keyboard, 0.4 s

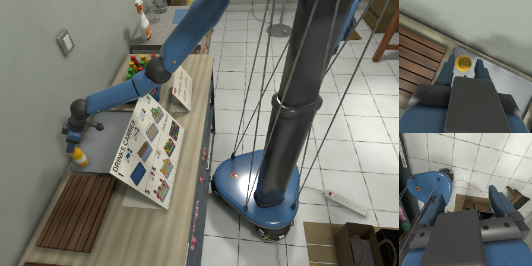R 685 787 1272, 0 100 0, 97 0 25, 94. L -602 821 662, -54 84 -8, -15 0 99, 44. Base. Camera 1761, -5 76 65, 100 7 0

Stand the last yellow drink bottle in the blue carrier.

L> f15 x12
